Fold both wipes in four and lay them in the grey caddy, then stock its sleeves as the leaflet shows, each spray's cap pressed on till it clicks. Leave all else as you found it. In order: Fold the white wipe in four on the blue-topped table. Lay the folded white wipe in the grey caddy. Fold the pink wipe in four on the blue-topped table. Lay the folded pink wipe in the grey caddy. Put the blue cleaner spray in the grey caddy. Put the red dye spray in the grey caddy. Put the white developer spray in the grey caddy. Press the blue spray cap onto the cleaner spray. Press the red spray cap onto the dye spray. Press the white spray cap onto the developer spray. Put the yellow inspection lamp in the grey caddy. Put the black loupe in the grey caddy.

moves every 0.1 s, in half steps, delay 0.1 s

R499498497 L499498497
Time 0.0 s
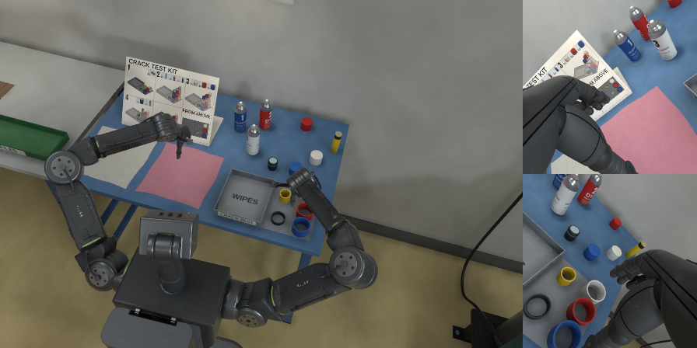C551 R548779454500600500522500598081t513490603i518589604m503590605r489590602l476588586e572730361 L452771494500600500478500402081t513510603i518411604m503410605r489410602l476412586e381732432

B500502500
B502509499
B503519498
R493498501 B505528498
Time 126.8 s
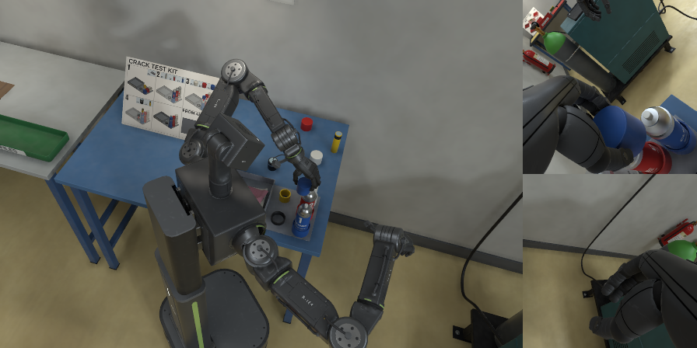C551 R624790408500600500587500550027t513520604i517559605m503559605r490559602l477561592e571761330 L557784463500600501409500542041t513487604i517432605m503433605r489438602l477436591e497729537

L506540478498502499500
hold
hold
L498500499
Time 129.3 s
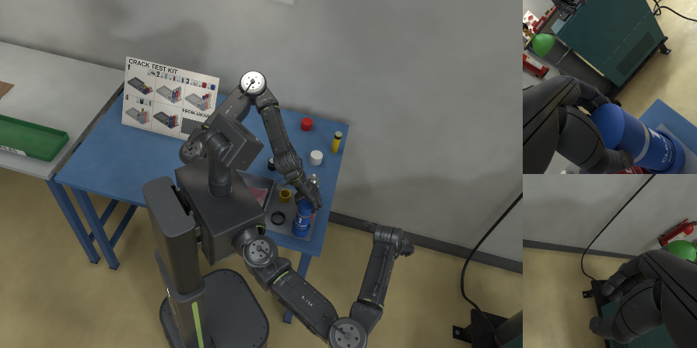C551 R624790408500600500587500550027t513520604i517559605m503559605r490559602l477561592e571761330 L560803456501600500410501543045t512490604i518432605m502432605r489440602l477439591e510737533

Lt500501500i500499500m500499500r500499500l500498500
Lt500501500i500498500m500498500r500498500l500497500
Lt500501500i500498500m500498500r500497500l500497500
Lt500505500i500495500m500495500r500492500l500493500
L497498501t501510499i500490500m501490500r501486501l500487499
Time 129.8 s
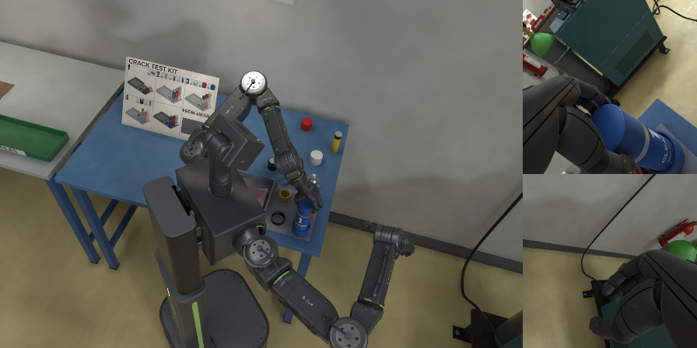C551 R624790408500600500587500550027t513520604i517559605m503559605r490559602l477561592e571761330 L560802456500600500410500543051t511493604i518429605m502430605r489437602l477436592e510737533

Lt501507500i499493500m501492500r500487500
Lt501503500i499498500m501497500r500492500
Lt501499500
hold
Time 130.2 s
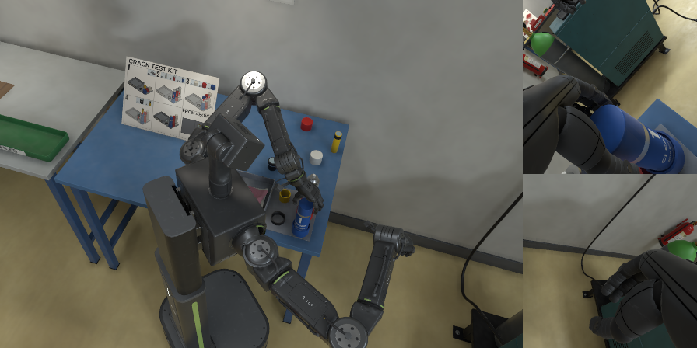C551 R624790408500600500587500550027t513520604i517559605m503559605r490559602l477561592e571761330 L560802456500600500410500543067t512501604i518421605m503421605r489423602l477423591e510736533

Lt500499500
L497500503
hold
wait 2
L496466500
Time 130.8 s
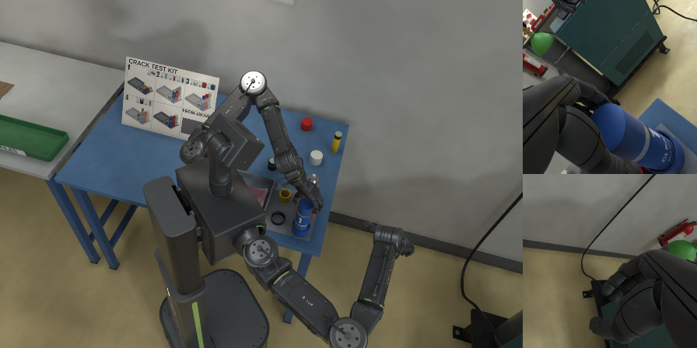C551 R624790408500600500587500550027t513520604i517559605m503559605r490559602l477561592e571761330 L560802456500600500410500543065t513499604i518422605m503422605r489422602l477423591e510737533

L497432503t500501500i500499500m500499500r500499500l500499500
L499412517500496500500
L500418538500490500500l500499500
L505450575500482500500l500498499e437484531
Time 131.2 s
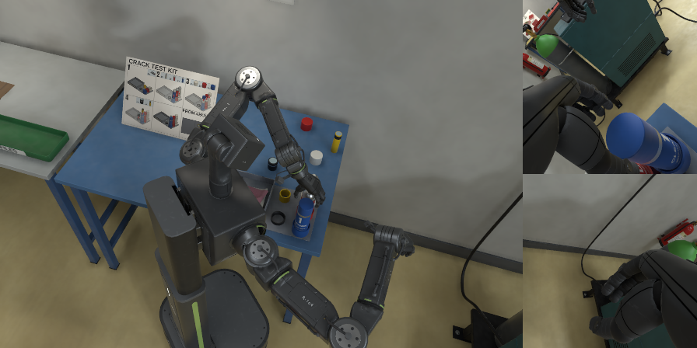C551 R624790408500600500587500550027t513520604i517559605m503559605r490559602l477561592e571761330 L560792457500600500409500542066t513500604i518421606m503421605r489422602l477422591e507732533

L507484609500474500500
L509508632500468500500
L511514639500464500500
L511518639500464500500
